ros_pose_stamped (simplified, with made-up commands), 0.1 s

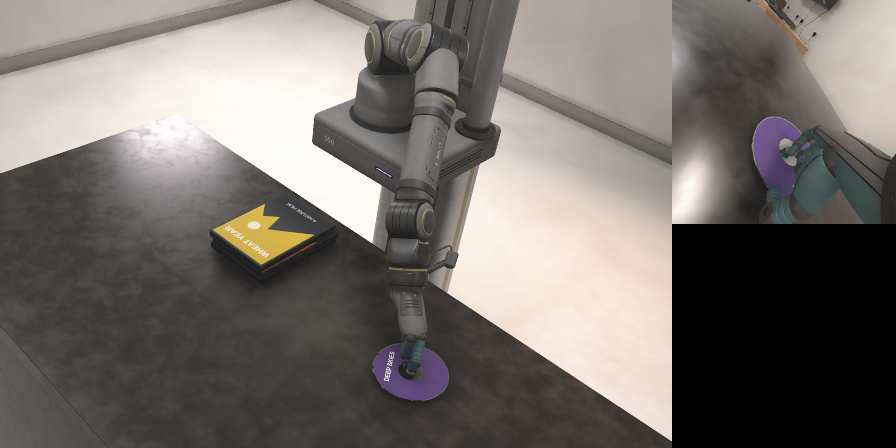R 477 442 4, 0 1 -100, 69 73 1, 29, tips 13 12 91, 13 70 91, 5 37 56. Camera 1227 895 879, -62 -52 -59, -70 71 10
pose: {position: {x: 0.4769, y: 0.4416, z: 0.0043}, orientation: {x: -0.370, y: -0.929, z: -0.003, w: 0.002}}
gripper: {position: 0.0288}
thumb: {thumb_x: 0.0126, thumb_y: 0.0120, thumb_z: 0.0908}
index: {index_x: 0.0128, index_y: 0.0702, index_z: 0.0914}
middle: {middle_x: 0.0051, middle_y: 0.0367, middle_z: 0.0559}

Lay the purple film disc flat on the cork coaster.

pose: {position: {x: 0.4764, y: 0.4421, z: 0.0076}, orientation: {x: -0.370, y: -0.929, z: -0.003, w: 0.002}}
gripper: {position: 0.0299}
thumb: {thumb_x: 0.0126, thumb_y: 0.0111, thumb_z: 0.0908}
index: {index_x: 0.0128, index_y: 0.0717, index_z: 0.0929}
middle: {middle_x: 0.0051, middle_y: 0.0367, middle_z: 0.0558}
